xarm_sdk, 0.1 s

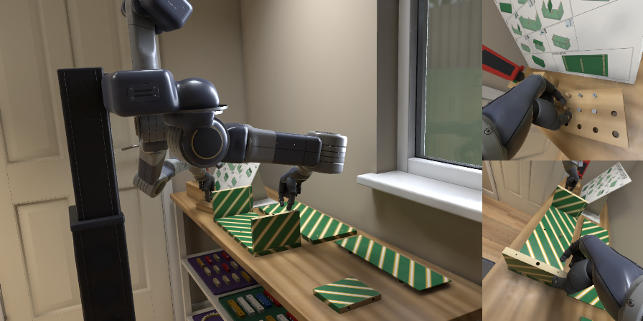R 469 157 911, -22 -2 -97, 4 100 -3, 19, tips 15 23 124, 16 70 125, 6 43 74, -10 40 66, -22 39 60. L 389 708 811, 0 0 -100, -64 -77 0, 7, tips 15 -31 124, 15 -63 126, 7 -43 74, -10 -40 66, -22 -39 60. Base. Camera -159 -1018 1330, 37 91 -20, 92 -39 -6
right.set_servo_cartesian([469.1, 156.7, 910.7, -178.1, -12.9, 177.1])
right.set_gripper_position(168)
right.move_thumb(15.2, 22.8, 124.4)
right.move_index(15.5, 70.4, 125.2)
right.move_middle(6.4, 43.1, 74.2)
right.move_ring(-10.1, 40.2, 66.0)
right.move_little(-21.5, 39.2, 59.6)
left.set_servo_cartesian([389.0, 707.7, 810.5, -180.0, 0.0, -39.5])
left.set_gripper_position(65)
left.move_thumb(15.4, -30.8, 124.4)
left.move_index(15.3, -62.8, 125.9)
left.move_middle(6.6, -43.4, 73.9)
left.move_ring(-9.7, -40.1, 66.2)
left.move_little(-21.5, -39.1, 59.9)
base.move(0.0, 0.0, 0.0)

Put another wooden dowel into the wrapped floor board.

right.set_servo_cartesian([469.0, 156.5, 910.5, -178.1, -13.0, 177.1])
right.set_gripper_position(165)
right.move_thumb(15.0, 22.6, 124.4)
right.move_index(15.2, 70.0, 124.9)
right.move_middle(6.3, 43.5, 73.6)
right.move_ring(-10.1, 40.3, 65.9)
right.move_little(-21.2, 39.2, 59.6)
left.set_servo_cartesian([388.9, 708.3, 804.8, -179.9, -0.3, -39.8])
left.set_gripper_position(62)
left.move_thumb(15.4, -30.7, 124.8)
left.move_index(15.2, -62.8, 125.9)
left.move_middle(6.6, -43.3, 73.9)
left.move_little(-21.0, -38.7, 59.2)
base.move(0.0, 0.2, 0.0)
